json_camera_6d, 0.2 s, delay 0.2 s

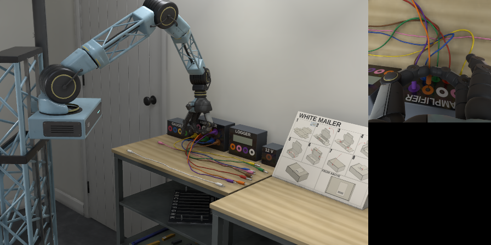R 84 52 2359, 3 99 13, -72 -7 69, 0, tips 0 -11 158, 30 95 176, 0 9 160, -30 96 176. Base. Camera 757, 1 -97 -26
{"arm": {"position": [0.084, 0.052, 2.359], "rotation": [-0.693, 0.109, -0.713, -0.721, -0.068, 0.690], "gripper": 0.000, "thumb": [0.000, -0.011, 0.158], "index": [0.030, 0.095, 0.176], "middle": [0.000, 0.009, 0.160], "ring": [-0.030, 0.096, 0.176]}, "base": [0.000, 0.000, 0.000]}

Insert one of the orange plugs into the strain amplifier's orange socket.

{"arm": {"position": [0.094, 0.050, 2.367], "rotation": [-0.698, 0.096, -0.710, -0.716, -0.069, 0.694], "gripper": 0.000, "thumb": [0.000, 0.004, 0.148], "index": [0.030, 0.095, 0.176], "middle": [0.000, -0.015, 0.143], "ring": [-0.030, 0.095, 0.176]}, "base": [0.000, 0.000, 0.000]}
